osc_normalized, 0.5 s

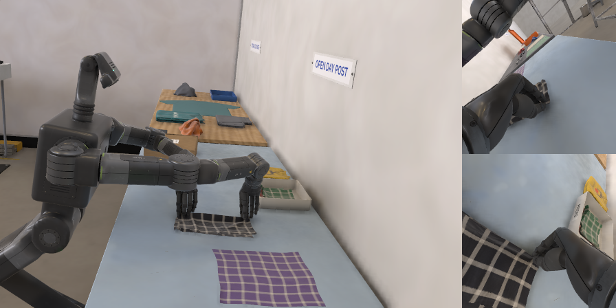R 615 55 23, 1 -24 -97, 0 97 -24, 0, tips 14 40 125, 21 51 126, 4 50 126, -13 48 122, -28 50 109. L 380 55 23, 0 -34 -94, 0 94 -34, 0, tips 15 -38 125, 22 -51 126, 4 -50 125, -12 -48 121, -28 -50 109. Base. Camera 358 -1380 674, 12 95 -28, 99 -10 10

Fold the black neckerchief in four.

[0.000, 0.000, 0.000, 0.000, 0.000, 0.000, 0.48, -0.009, -0.155, 0.021, 0.005, 0.135, 0.010, -0.001, 0.102, 0.004, 0.001, 0.096, -0.004, 0.010, 0.095, -0.004, 0.004, 0.003, 0.000, -0.008, 0.002, -0.002, 0.47, -0.009, 0.141, 0.027, 0.000, -0.137, 0.008, -0.001, -0.109, 0.009, 0.001, -0.096, -0.002, 0.010, -0.093, 0.001, 0.000, 0.000, 0.000]
